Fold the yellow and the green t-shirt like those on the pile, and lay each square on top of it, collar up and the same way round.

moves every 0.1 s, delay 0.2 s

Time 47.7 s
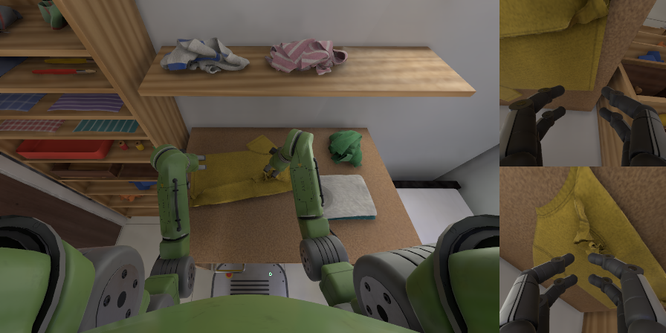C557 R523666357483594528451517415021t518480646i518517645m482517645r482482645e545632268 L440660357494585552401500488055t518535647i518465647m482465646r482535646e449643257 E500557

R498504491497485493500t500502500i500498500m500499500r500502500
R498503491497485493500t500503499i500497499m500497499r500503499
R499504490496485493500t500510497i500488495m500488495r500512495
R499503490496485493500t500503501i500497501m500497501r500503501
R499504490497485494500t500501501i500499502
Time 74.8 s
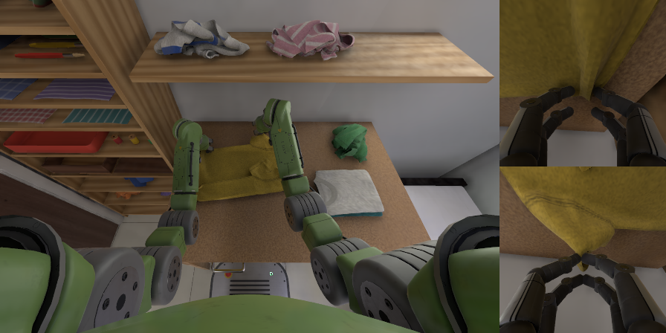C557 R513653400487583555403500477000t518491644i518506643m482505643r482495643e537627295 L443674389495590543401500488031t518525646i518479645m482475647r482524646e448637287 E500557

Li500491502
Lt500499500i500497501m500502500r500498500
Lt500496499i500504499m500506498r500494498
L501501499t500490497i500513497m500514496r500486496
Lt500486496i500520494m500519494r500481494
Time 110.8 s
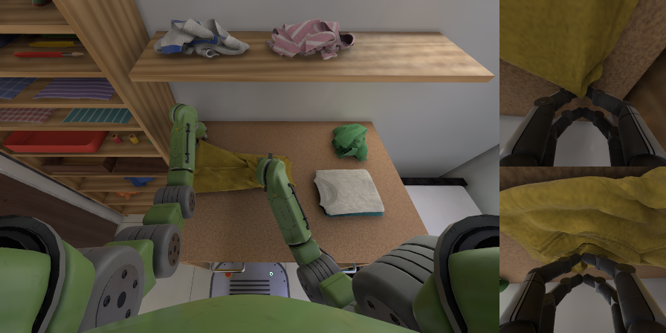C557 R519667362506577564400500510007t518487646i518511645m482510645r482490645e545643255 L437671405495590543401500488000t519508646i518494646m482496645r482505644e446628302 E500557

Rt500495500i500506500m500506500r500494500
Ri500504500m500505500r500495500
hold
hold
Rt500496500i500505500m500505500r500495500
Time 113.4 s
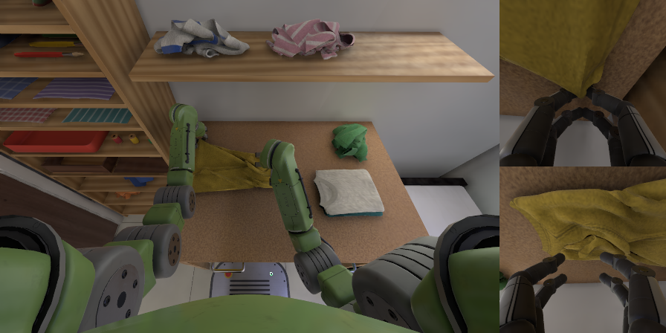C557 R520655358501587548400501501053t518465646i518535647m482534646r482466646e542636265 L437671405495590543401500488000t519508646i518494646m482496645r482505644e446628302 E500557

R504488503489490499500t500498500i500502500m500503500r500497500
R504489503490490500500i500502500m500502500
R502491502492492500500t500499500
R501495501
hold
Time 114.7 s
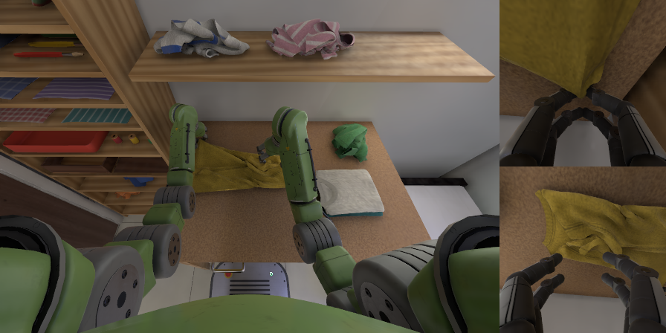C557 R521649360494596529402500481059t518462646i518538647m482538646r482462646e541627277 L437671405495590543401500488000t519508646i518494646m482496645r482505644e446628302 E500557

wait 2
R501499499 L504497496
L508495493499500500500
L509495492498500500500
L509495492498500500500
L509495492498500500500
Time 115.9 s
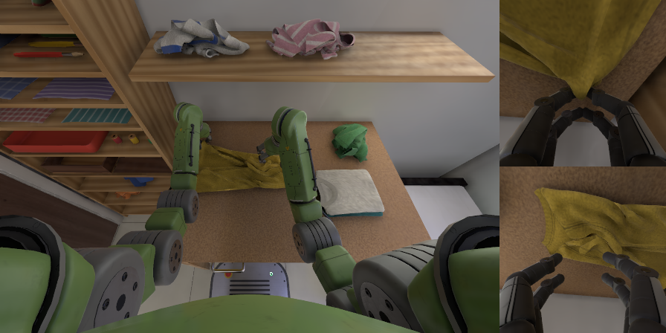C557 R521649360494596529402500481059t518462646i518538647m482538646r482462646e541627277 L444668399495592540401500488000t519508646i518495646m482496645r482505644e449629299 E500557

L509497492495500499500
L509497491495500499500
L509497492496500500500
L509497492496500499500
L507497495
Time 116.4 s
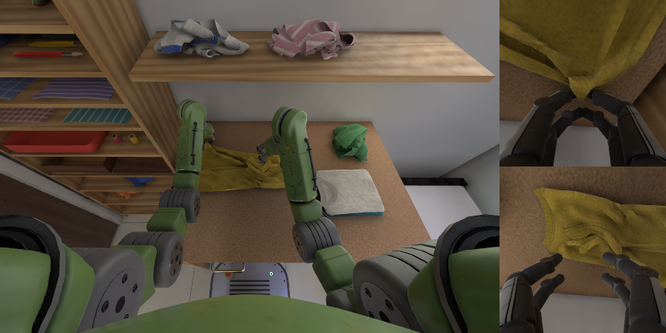C557 R521649360494596529402500481059t518462646i518538647m482538646r482462646e541627277 L448667395496594533401500488000t519508646i518495646m482496645r482505644e450628300 E500557

hold
L503498499499500500500
hold
L503497499500500500500
hold
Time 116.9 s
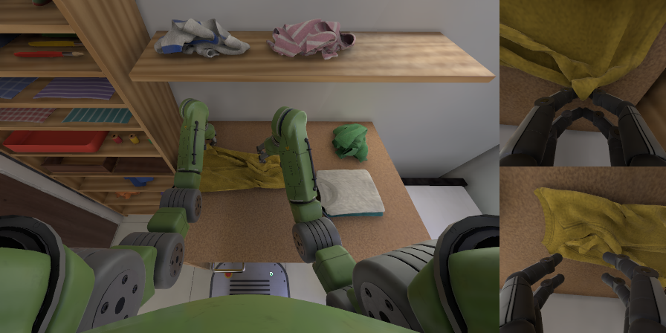C557 R521649360494596529402500481059t518462646i518538647m482538646r482462646e542627277 L450667393496596529401500488000t519510647i518496645m482496645r482505644e451627300 E500557

hold
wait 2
L506497500
L509497499
L510497499
L510498499t500472484
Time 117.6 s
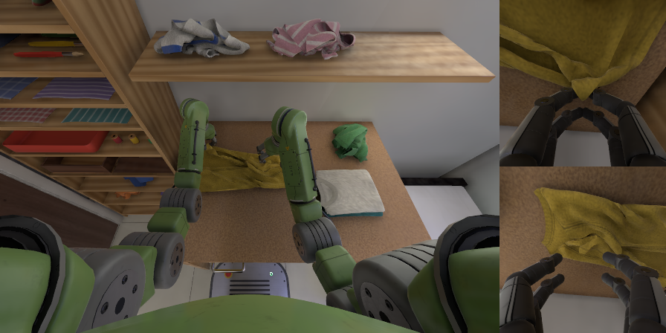C557 R521649360494596529402500481059t518462646i518538647m482538646r482462646e542627277 L451667393496596529401499488000t518510647i518496645m482496645r482505644e452627300 E500557

L511497499
L502499499500500500500
hold
hold
hold
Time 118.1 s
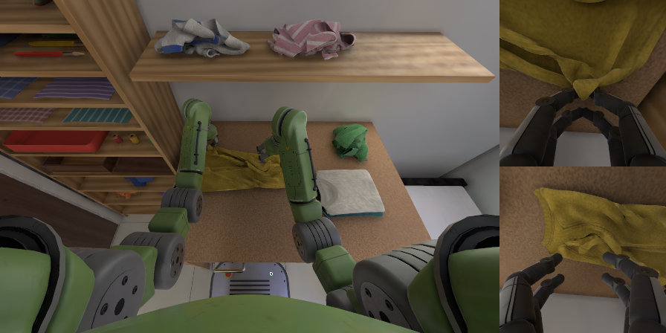C557 R521649360494596529402500481059t518462646i518538647m482538646r482462646e542627277 L451667392495596529401498488000t518511647i518497645m482496645r482505644e452627300 E500557

hold
hold
L498497498502500500500
L493497496504500500500
L490497494505499499500
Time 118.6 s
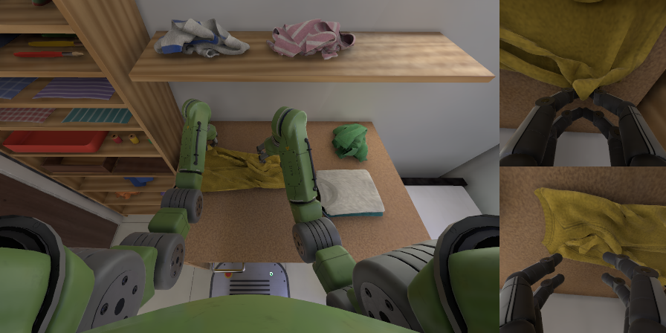C557 R521649360494596529402500481059t518462646i518538647m482538646r482462646e542627277 L451667392495596529401498488000t518511647i518497645m482496645r482505644e452628299 E500557

L489498493505499499500
L488499493505500500500
L487499494505500500500
L487499494505500500500
L487500494505500500500
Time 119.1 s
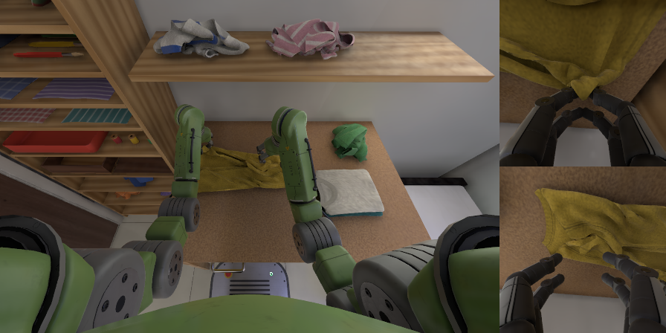C557 R521649361494595529402500481059t518462646i518538647m482538646r482462646e541627277 L445667390495593537401499488000t518510647i518496645m482496645r482505644e449633292 E500557

L487500493505500501500
L488499493504500501500
L488499494504499500500
L488499494504499500500
L492500496503500500500
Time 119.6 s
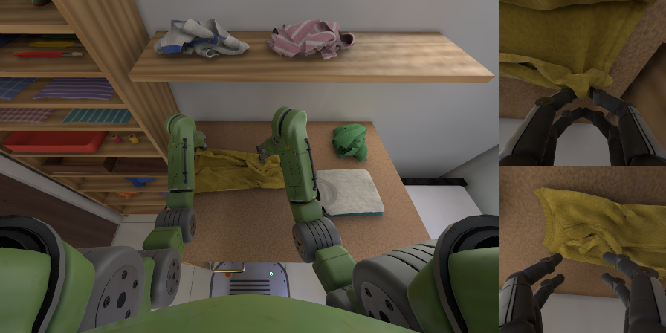C557 R521649361494596529402500481059t518462646i518538647m482538646r482462646e541627277 L438666387495589545401500488000t518510647i518496645m482496645r482505644e447636286 E500557

hold
hold
hold
hold
hold
hold
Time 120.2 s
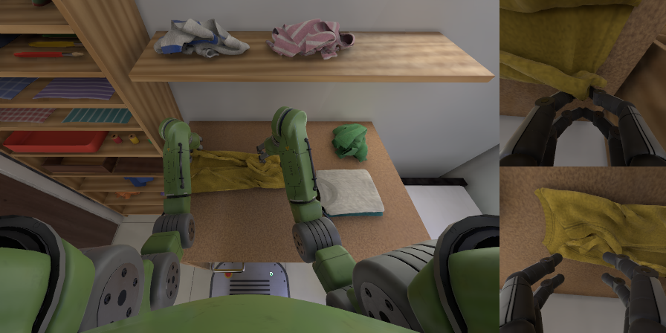C557 R521649361494596529402500481059t518462646i518538647m482538646r482462646e541627277 L435667386495588548401501488000t518510647i518496645m482496645r482505644e446637284 E500557

hold
L500497498
L501495497
L501494496
L501494496
L500493496
L501494496
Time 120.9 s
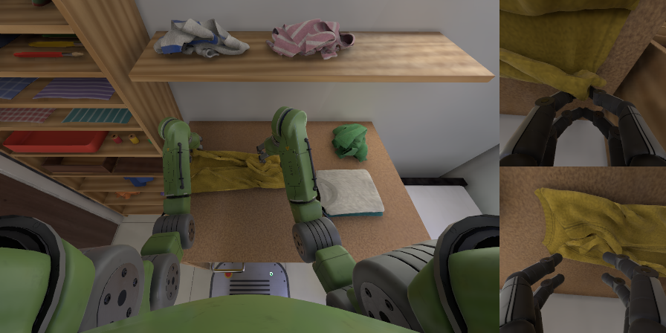C557 R521649361494596529402500481059t518462646i518538647m482538646r482462646e541627277 L435665385495588548401501488000t518510647i518496645m482496645r482505644e446637283 E500557

L501494496
L501494496
L500493497
L500494497
L500495497
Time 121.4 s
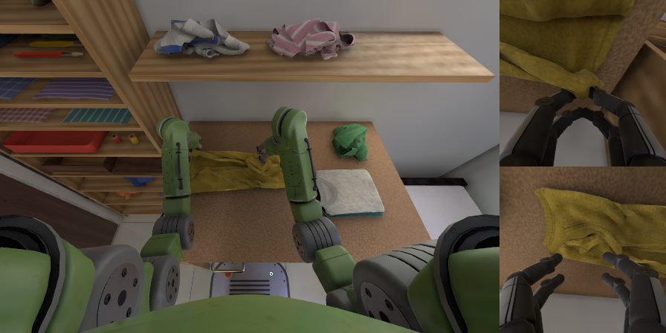C557 R521649361494596529402500481059t518462646i518538647m482538646r482462646e541627277 L436662384495588548401501488000t518510647i518496645m482496645r482505644e446637283 E500557

hold
hold
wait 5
L501495497
L501493496
L501492495
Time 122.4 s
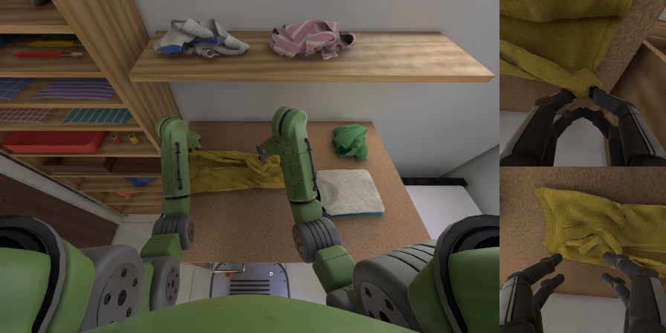C557 R521649360494596529402500481059t518462646i518538647m482538646r482462646e541627277 L436662383495588548401501488000t518510647i518496645m482496645r482505644e446637282 E500557

L500491495
hold
hold
hold
hold
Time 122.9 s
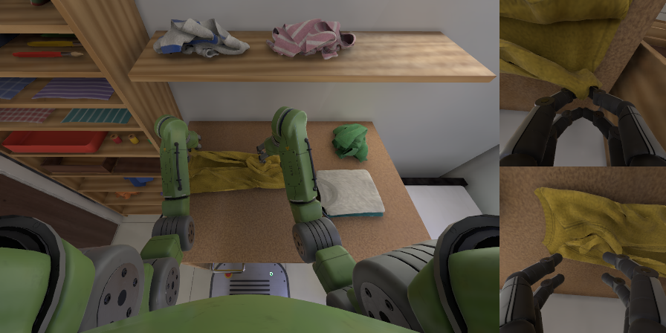C557 R521649360494596529402500481059t518462646i518538647m482538646r482462646e541627276 L436660382495588548401501488000t518510647i518496645m482496645r482505644e446637281 E500557

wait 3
L501491495
L501489494
L501488494
L501487494
hold
L500488495
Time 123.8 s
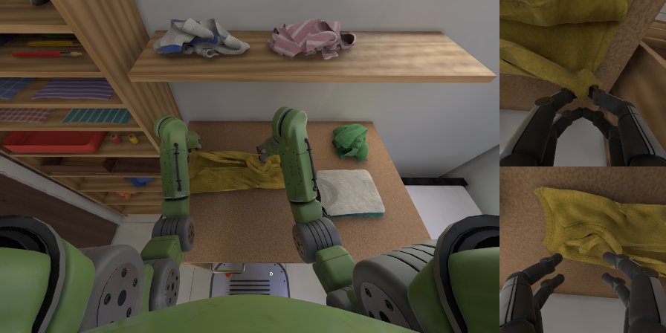C557 R521649360494596529402500481059t518462646i518538647m482538646r482462646e542627275 L436660381495588548401501488000t518510647i518496646m482496645r482505644e447637280 E500557

Lr500468479
hold
hold
hold
hold
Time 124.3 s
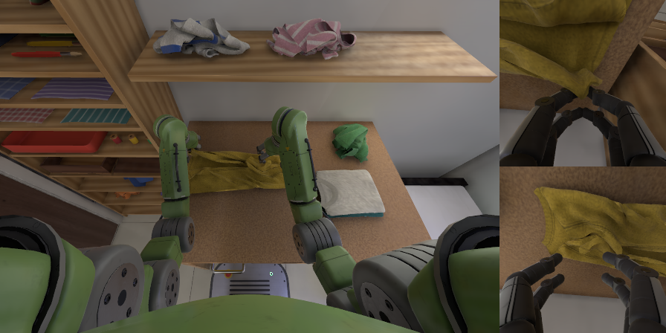C557 R521649360494596529402500481059t518462646i518538647m482538646r482462646e542627275 L436659380495588548401501488000t518509647i518495646m482495645r482505644e447637280 E500557

hold
hold
L501488495
L501486494
L501485493
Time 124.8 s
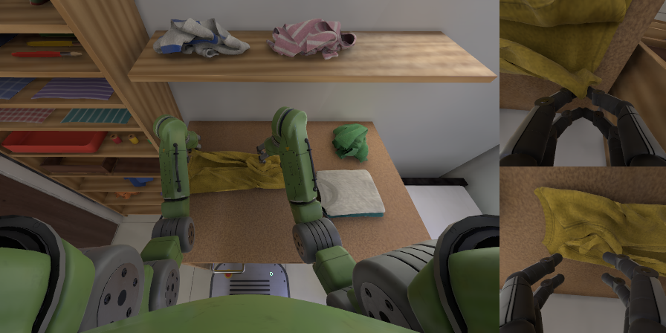C557 R521649360494596529402500481059t518462646i518538647m482538646r482462646e542627275 L436659380495588548401501488000t518508647i518495647m482495645r482505644e447637280 E500557

L501484493
L501484494i500534476
hold
hold
hold
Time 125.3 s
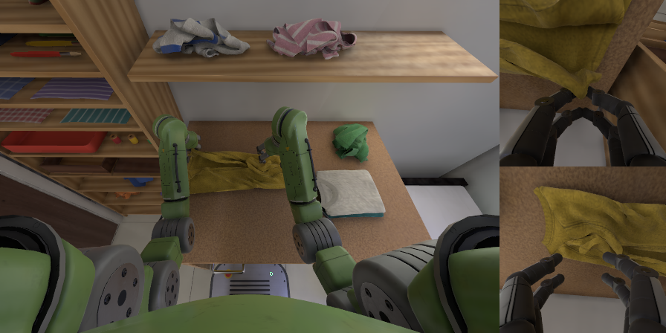C557 R521649359494596529402500481059t518462646i518538647m482538646r482462646e542627274 L436658379495588548401501488000t518509647i518494647m482495645r482505644e447637279 E500557

L501483493i500534475
L501482492
L501480492
L501479492
L501480492
Lt501473483
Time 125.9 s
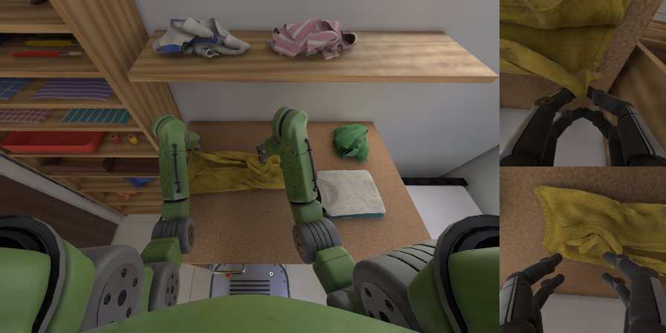C557 R521649359494596529402500481059t518462646i518538647m482538646r482462646e542627274 L437658378495588548401501488000t518509648i518494647m482495645r482505644e447637278 E500557

hold
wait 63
L501486495
L500491498
L500494500
L500497501
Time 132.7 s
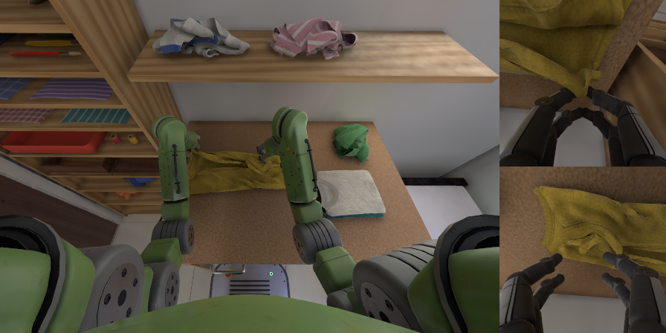C557 R521649359494596529402500481059t518462646i518538647m482538646r482462646e542627274 L437658379495587548401501488000t518509647i518494647m482495645r482505644e447637278 E500557

L500501502
L500504504
L500506505
L500508505i500534476
L503508504498500500500
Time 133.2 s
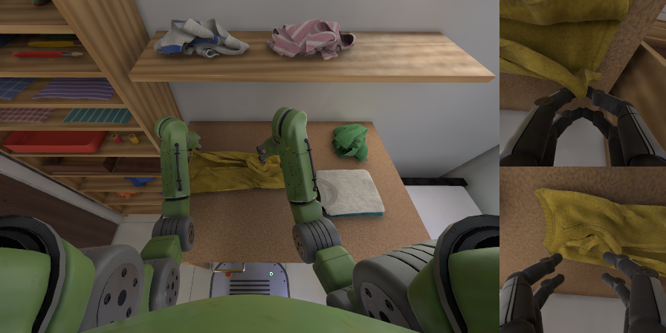C557 R521649360494595529402500481059t518462646i518538647m482538646r482462646e541627276 L436661383495587548401501488000t518508647i518494646m482495645r482505644e446637282 E500557

L508507505496500500500
L510505506496500500500t500474485
L510505505496500499500
L510505505496500499500
L510505505496500500500
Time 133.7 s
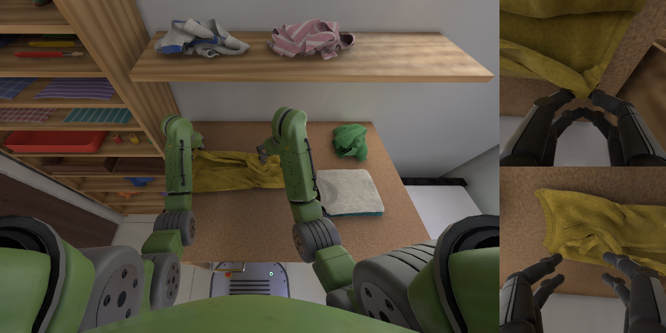C557 R521649361494596529402500481059t518462646i518538647m482538646r482462646e541627277 L438666387495590544401500488000t518508646i518494646m482495645r482505644e447635287 E500557

L510506504496500500500
L510506504496500499500
L511506504496500499500
L510504505497500500500i500533477r500468480
L506502502498500500500t500481489i500525484m500524486r500476486
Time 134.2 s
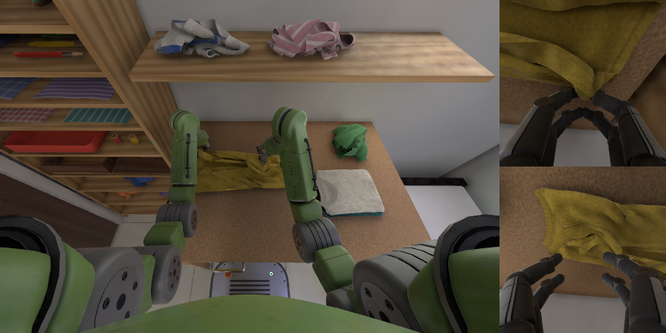C557 R521649361494595529402500481059t518462646i518538647m482538646r482462646e541627277 L444669389496593537401501488000t518508646i518494646m482495645r482505644e449632293 E500557

Lt500493496i500508495m500507496r500493496
Lt500503500i500496500m500494501r500506501
Lt500504501i500494501m500493502r500507502
Lt500504500i500494501
Lt500504500i500495501m500495501r500504501
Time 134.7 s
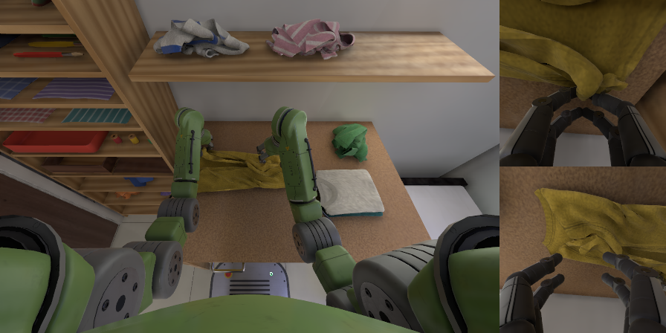C557 R521649360494595529402500481059t518462646i518538647m482538646r482462646e541627277 L446670390496594534401500488002t518510646i518492646m482492645r482508645e449631294 E500557

Lt500504500i500495500m500495500r500505500
hold
hold
Lt500502500i500498500m500497500r500503500
Lt500504500i500496500m500495500r500505500
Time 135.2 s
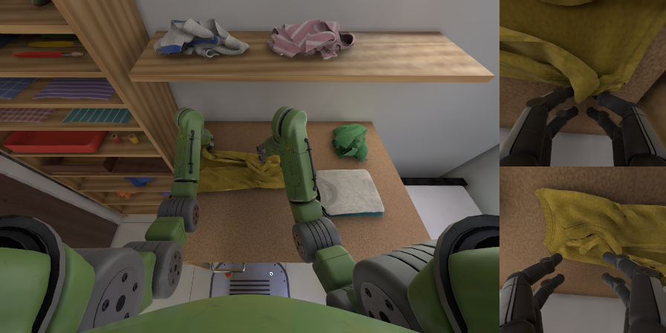C557 R521649360494596529402500481059t518462646i518538647m482538646r482462646e541627277 L445670390496594534401500488015t518515647i518485646m482485647r482515646e449631294 E500557

Lt500504500m500496500r500504500
hold
Lt500502500i500497500m500498500r500502500
Lt500504500i500495500m500496500r500504500
Lt500504500m500496500r500504500
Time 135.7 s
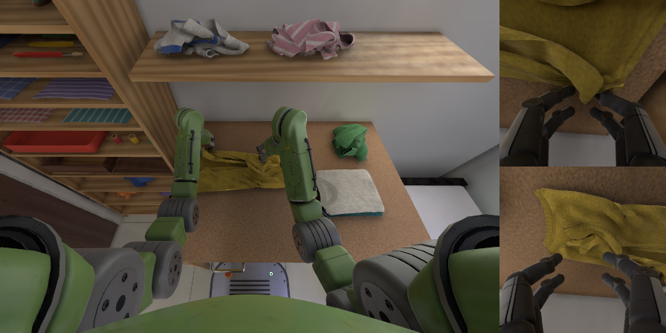C557 R521649361494596529402500481059t518462646i518538647m482538646r482462646e541627277 L445670390496594534401500488025t518520647i518480646m482480647r482520647e449631294 E500557

hold
Lt500502500i500498500m500498500r500502500
Lt500504500i500496500m500495500r500505500
Lt500504500i500496500m500496500r500504500
hold
L500498500t500502500i500498500m500498500r500502500
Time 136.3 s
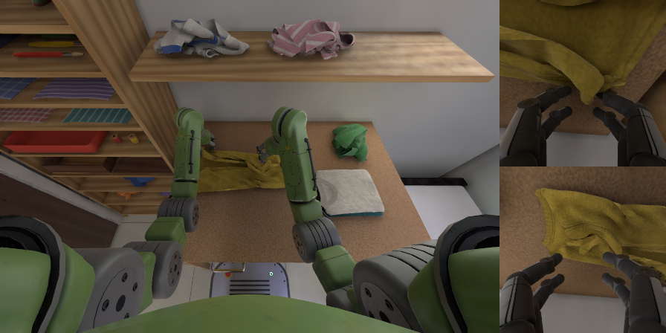C557 R521649361494596529402500481059t518462646i518538647m482538646r482462646e541627277 L445670390496594534401500488036t518526647i518474646m482474647r482526647e449631294 E500557

L499495501499500500500t500502500i500498500m500498500r500502500
L498491502t500502500i500498500m500497500r500503500
L497488503498500500500t500503500i500497500m500497500r500503500
L497488504498500499500
L498488504498500499500t500503500i500497500m500497500r500503500
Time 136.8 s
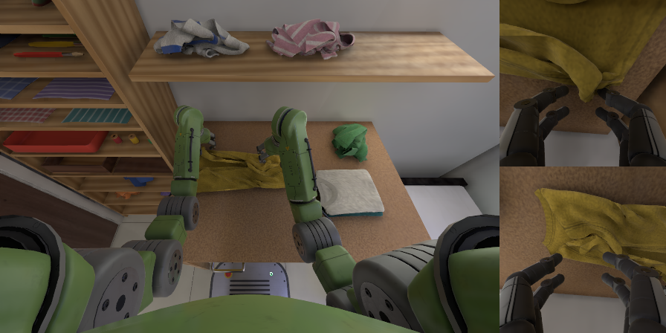C557 R521649361494596529402500481059t518462646i518538647m482538646r482462646e541627277 L445668391496594533401500488043t518530647i518471647m482470647r482530647e449629296 E500557

L497489503498500500500i500497500
L495491502497500500500t500503500i500497500m500497500r500503500
L492494501
L490495500498500500500t500503500i500497500m500497500r500503500
L490495500498500500500
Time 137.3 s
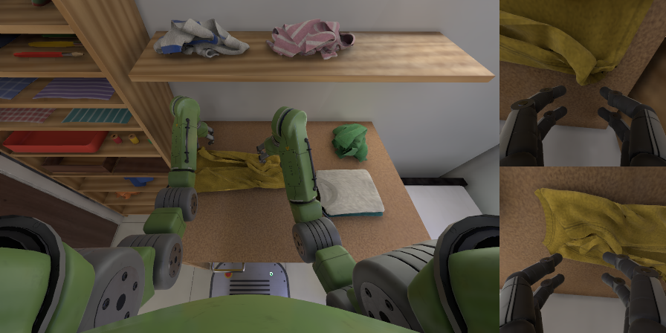C557 R521649360494595529402500481059t518462646i518538647m482538646r482462646e541627277 L443663393497596529401501488051t518534647i518467647m482467647r482533647e447625301 E500557

L490495500498500500500t500503500i500496500m500496500r500504500
L491496500498500500500
L495497500
hold
L500499498
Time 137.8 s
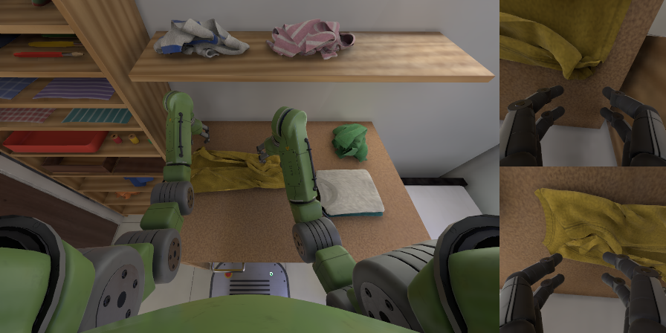C557 R521649360494595529402500481059t518462646i518538647m482538646r482462646e541627277 L438661393497597525401500488059t518537647i518463646m482463647r482538647e445623304 E500557

hold
Lt500497500i500503500m500503500r500497500
L501500499501500500500i500504500m500504500r500496500
L501501498502500500500t500490499i500515498m500515498r500485498
L502502497503500500500t500496500i500504500m500504500r500496500
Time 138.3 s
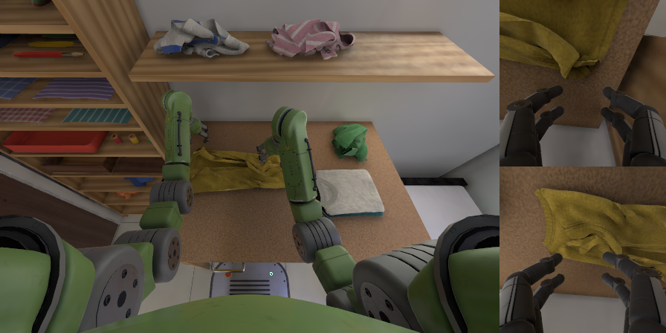C557 R521649360494595529402500481059t518462646i518538647m482538646r482462646e541627277 L437661393497597525401500488057t518536647i518463646m482463647r482537647e445623303 E500557

L502501497504500500500t500494500i500504500m500505500r500495500
L501502497504500501500t500496501i500503501m500504501r500497501
L501502497504500501500t500493500i500507500m500507500r500493500
L502502497503500500500i500510500m500506500r500490500
L502502497503500500500t500493500i500506500m500507500r500494500
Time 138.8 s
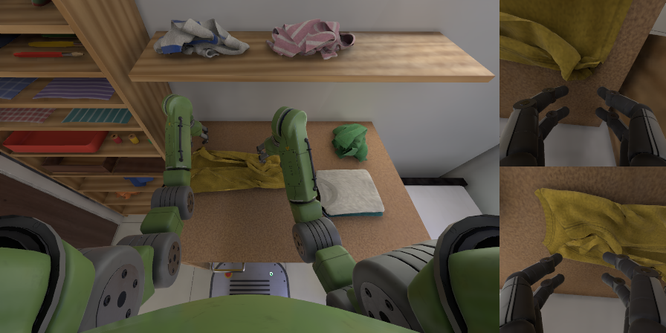C557 R521649360494596529402500481059t518462646i518538647m482538646r482462646e541627277 L438663393496595531401500488038t518527647i518473646m482473647r482527647e446627299 E500557

L501502497503500501500t500489500i500509500m500510500r500491500
L501502497504500501500t500495500i500504500m500505500r500495500
L501501497504500500500t500495500i500505500m500505500r500495500
L501503497503500500500t500495500i500504500m500505500r500495500
L501505498i500504500m500505500r500495500
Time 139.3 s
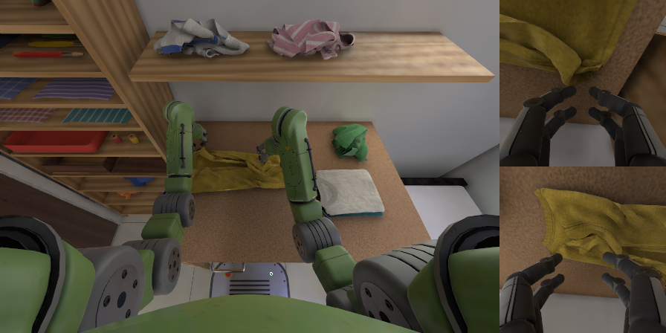C557 R521649360494596529402500481059t518462646i518538647m482538646r482462646e541627277 L439664392496593537401500488016t518516647i518484646m482484647r482516647e446630295 E500557

L501508498t500495500i500505500m500505500r500495500
L501509498t500495500i500505500m500505500r500495500
L500509498t500495500i500505500m500505500r500495500
L500509498t500495500i500505500m500505500r500495500
L500508498501500500500t500495500i500505500m500506500r500495500
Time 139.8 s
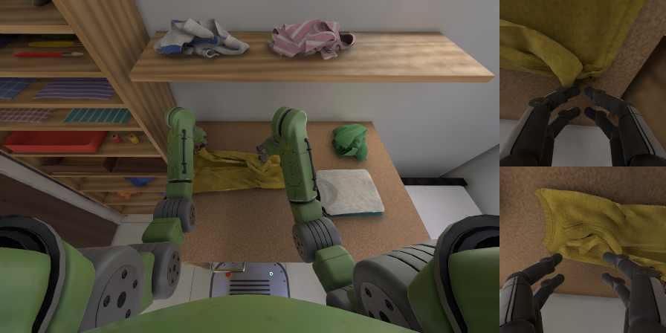C557 R521649361494596529402500481059t518462646i518538647m482538646r482462646e541627277 L439668391496592538401501488002t518508647i518490647m482491647r482509647e447632293 E500557

L501506498t500494500i500505500m500506500r500494500
L501505499i500507499m500507499r500493499
L500504499i500508499
L500504499t500489495i500515493m500515493r500485493
Lt500480488i500528484m500529483r500472483
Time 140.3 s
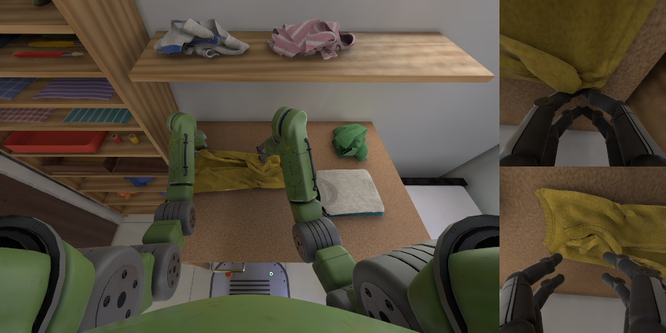C557 R521649361494595529402500481059t518462646i518538647m482538646r482462646e541627277 L439672391496592539401501488000t518504648i518493649m482494649r482506649e447633292 E500557

Lt500471481i500539473m500539472r500461472
Li500539472m500540471r500461472
hold
Lm500539472
L498501499
L496501499
L495500498
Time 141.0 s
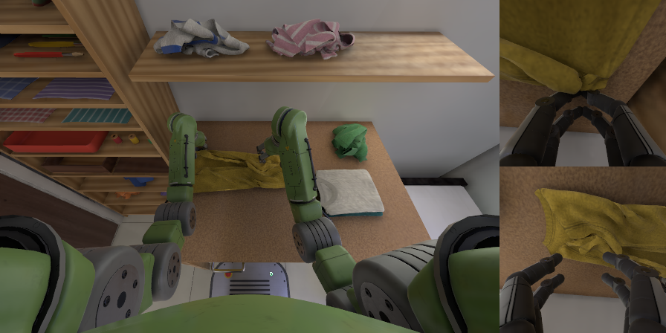C557 R521649361494595529402500481059t518462646i518538647m482538646r482462646e541627277 L438672391496592539401501488000t518502647i518493648m482495648r482505648e446633292 E500557

L495500498
L495501498
L495501498
L495500498
L495500499
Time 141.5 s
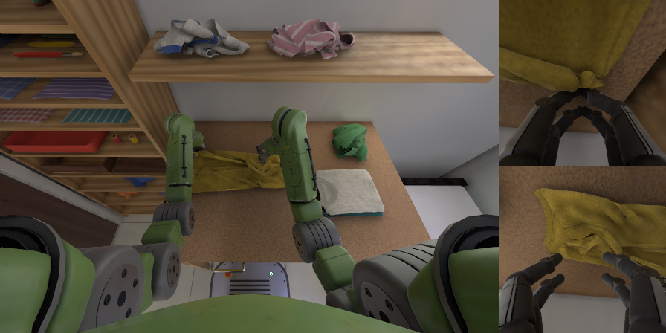C557 R521649361494595529402500481059t518462646i518538647m482538646r482462646e541627277 L436672391496592539401501488000t518502647i518493648m482495648r482505648e446633291 E500557

L495500499
L496500499
L496499498
L495499498
L495499499
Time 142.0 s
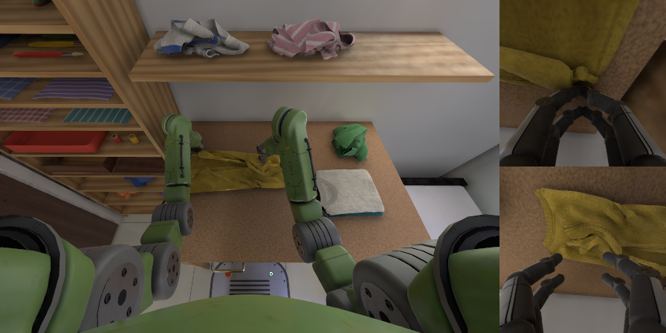C557 R521649361494596529402500481059t518462646i518538647m482538646r482462646e541627277 L434673390496592539401501488000t518502647i518493648m482495648r482505648e445633291 E500557

L496499499
L496499499
L496499498
L496499498
L496500499
